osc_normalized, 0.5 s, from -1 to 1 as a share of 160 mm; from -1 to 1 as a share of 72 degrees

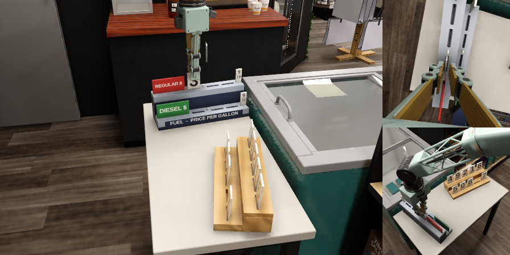R 831 540 171, 0 0 -100, 12 -99 0, 15. Camera 646 -642 668, 12 84 -52, 99 -16 -2

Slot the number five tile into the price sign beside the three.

[0.006, -0.038, 0.201, 0.001, -0.001, -0.003, 0.83]
